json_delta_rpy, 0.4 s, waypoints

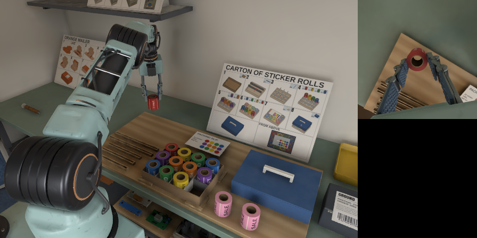R 671 355 140, 10 10 -99, 73 -69 1, 47. Base. Camera -111 -341 664, 69 49 -53, 57 -82 -3

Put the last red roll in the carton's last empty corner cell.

{"arm": {"position": {"x": -47.0, "y": -64.3, "z": 33.8}, "rotation": {"roll": -0.1, "pitch": 0.3, "yaw": 0.0}, "grip": 0.25}, "base": {"forward": 0.0, "left": -0.2, "turn_left": 0.0}}
